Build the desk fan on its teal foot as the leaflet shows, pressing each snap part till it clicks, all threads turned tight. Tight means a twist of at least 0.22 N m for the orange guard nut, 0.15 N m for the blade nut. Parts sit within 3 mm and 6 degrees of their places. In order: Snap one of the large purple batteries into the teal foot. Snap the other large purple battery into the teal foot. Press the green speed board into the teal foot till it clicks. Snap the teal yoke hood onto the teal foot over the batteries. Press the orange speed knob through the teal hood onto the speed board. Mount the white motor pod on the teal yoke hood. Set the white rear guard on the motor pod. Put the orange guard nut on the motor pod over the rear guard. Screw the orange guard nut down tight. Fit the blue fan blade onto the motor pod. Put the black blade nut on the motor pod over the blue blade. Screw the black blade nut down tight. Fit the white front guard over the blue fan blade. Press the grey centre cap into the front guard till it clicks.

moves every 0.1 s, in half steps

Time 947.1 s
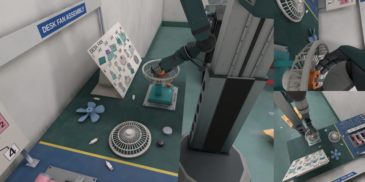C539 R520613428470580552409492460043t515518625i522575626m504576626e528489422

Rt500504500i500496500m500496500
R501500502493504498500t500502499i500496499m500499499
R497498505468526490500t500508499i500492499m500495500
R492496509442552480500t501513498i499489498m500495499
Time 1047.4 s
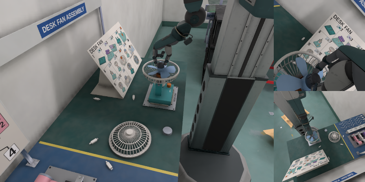C539 R520601429499600500405499530008t509530625i522563626m506543570e537461428

Rt511511496i495490496
Ri496489497
Rt507512497
Rt503498500i498502500
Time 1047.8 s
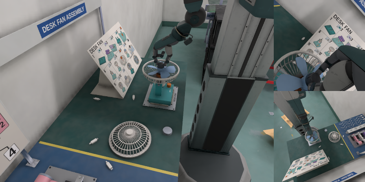C539 R520601429499600500405499530010t516529624i515565626m506543570e537462428

Rt502495500i499505500
Rt499495500i500504500
R500500500t493498500i506502500
Rt486502500i513498500
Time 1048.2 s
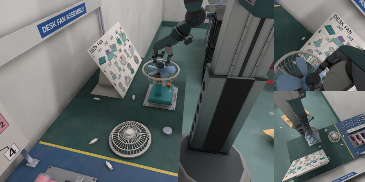C539 R520601429499600500405499530017t512524625i519569626m506543570e537462428

Rt484507500i515494500
Rt489508500i511492500
Rt498510500i502491499
Rt506511499i495489498
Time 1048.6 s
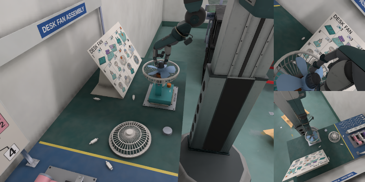C539 R520601429499600500405499530003t500534625i531560626m506543570e537462428

Rt509512498i493488496
Rt510507499i494491497
Rt510506499
Rt510506499i494492497
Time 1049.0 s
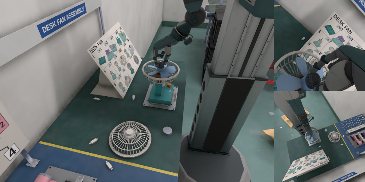C539 R520601429499600500405499530003t503534625i528560626m506543570e537462428

Rt511507498i494492496
Rt512508497i493491496
Rt512509497i493491496
Rt512510497i494490497
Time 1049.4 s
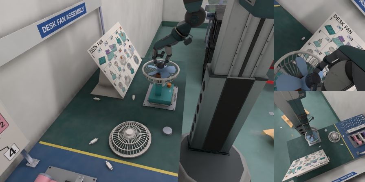C539 R520602429499600500405499530009t510530625i520564626m506543570e537462428

Rt510511497i495488497
Rt508512496
Rt503499500i498501500
Rt501496500i499504500
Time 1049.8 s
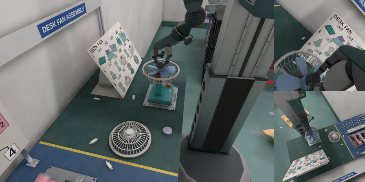C539 R520602429499600500405499530012t517528625i515566626m506543570e537462428

Rt500495500
Rt496497499i504503499
Rt489500499i511499499
Rt484505500i515495500
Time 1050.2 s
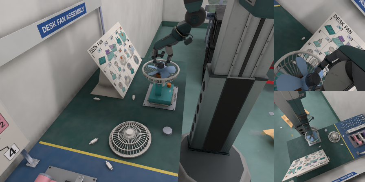C539 R520601429499600500405499530016t509525624i523568626m506543570e537462428

Rt486508500i513493500
Rt494509500i505492500
Rt503511499i498490498
Rt508512499i493488497
